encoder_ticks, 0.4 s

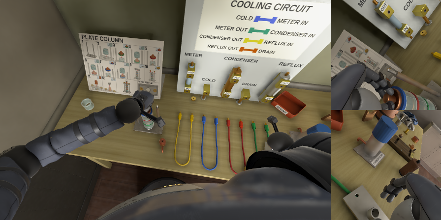R joints -49 36 18 113 2 -85 116, 150 -553 61, -2 -5 -100, -31 -95 5, 38, tips 15 20 124, 24 73 125, 6 73 125, -10 40 66, -21 39 59. L joints 45 22 -77 110 13 -73 42, 468 -27 180, 18 10 -98, -79 61 -8, 9, tips 14 -35 124, 24 -57 125, 6 -60 125, -10 -43 56, -22 -42 51. Torso joints 858. Base. Head -15 60. Camera 115 -18 753, 49 -13 -86, -27 -96 0
1493,2461,2254,3329,2072,1076,3370,38,15,20,124,24,73,125,6,73,125,-10,40,66,-21,39,59,2556,2299,1170,3301,2195,1215,2529,9,14,-35,124,24,-57,125,6,-60,125,-10,-43,56,-22,-42,51,858,0,0,2048,1873,2726

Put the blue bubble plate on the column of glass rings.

1493,2462,2254,3329,2072,1076,3370,38,15,20,124,23,73,125,6,73,125,-10,40,66,-21,39,59,2558,2301,1170,3302,2199,1218,2525,14,14,-32,124,24,-60,125,6,-63,125,-10,-43,56,-21,-42,51,858,0,0,2048,1872,2725
